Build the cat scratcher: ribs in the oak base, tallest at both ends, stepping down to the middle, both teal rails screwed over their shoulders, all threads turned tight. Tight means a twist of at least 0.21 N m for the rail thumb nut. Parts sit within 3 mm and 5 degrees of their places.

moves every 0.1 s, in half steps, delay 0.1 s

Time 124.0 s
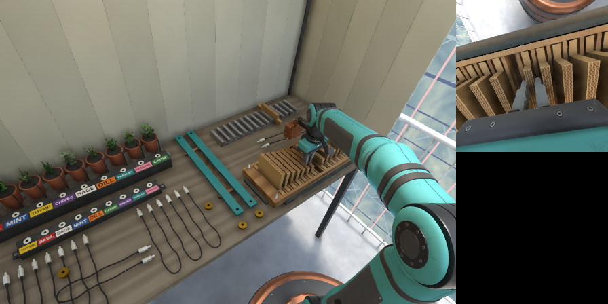C545 R582695425500600500418500443014

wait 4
R501500498
hold
hold
hold
R500502497500500500510
R498502499500500500506
hold
hold
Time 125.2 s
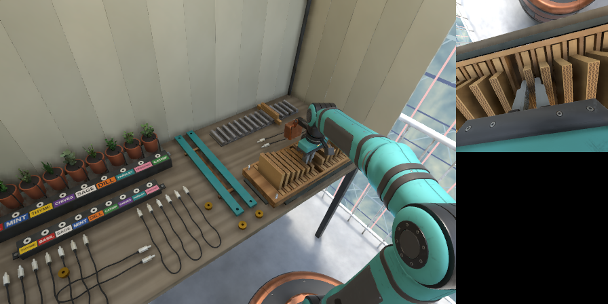C545 R581695425500600500418500443013

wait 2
R501502498
hold
R501496498
R500482497
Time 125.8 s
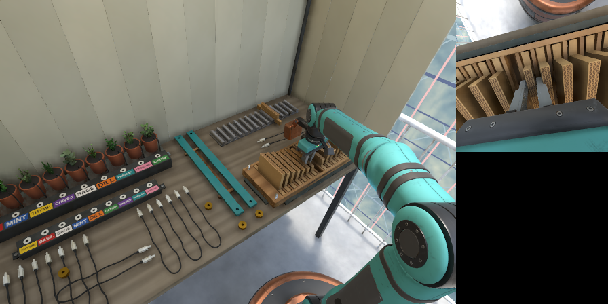C545 R581695425500600500418500443019

R500462500
R498436506
R494422523
R484424555
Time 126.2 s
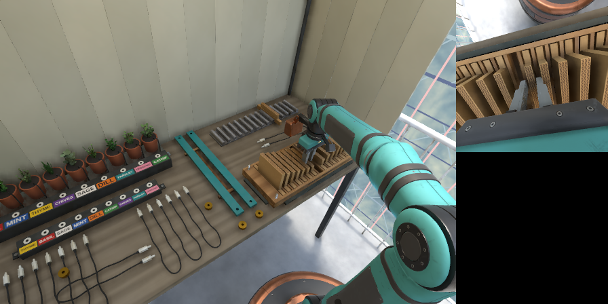C545 R581689426500600500418500443019

R474440587
R470462610
R467478621
R464490626
